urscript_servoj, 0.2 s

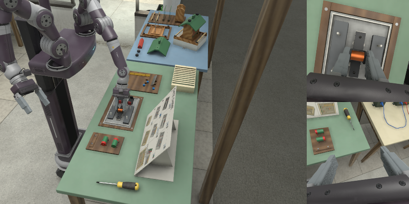R joints 119 14 21 136 83 50 -13, 94 -484 312, 66 -38 -65, -20 -92 33, 94. L joints -39 39 77 33 -130 -24 -95, 367 -153 57, 0 -40 -92, -100 0 0, 35. Torso joints 879. Base. Camera 701 -1195 1074, -10 74 -66, 98 17 5
servoj([2.0693, 0.2384, 0.3587, 2.3673, 1.4455, 0.8723, -0.2193]) # right
rq_move(0) # right
servoj([-0.6856, 0.6761, 1.3463, 0.5721, -2.2761, -0.4174, -1.6587]) # left
rq_move(159) # left
set_torso([0.879])
set_base([0.000, 0.000, 0.0000])

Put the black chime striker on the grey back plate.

servoj([-0.6874, 0.6936, 1.3462, 0.5591, -2.2671, -0.4131, -1.6675]) # left
rq_move(176) # left
set_base([0.000, 0.000, 0.0001])
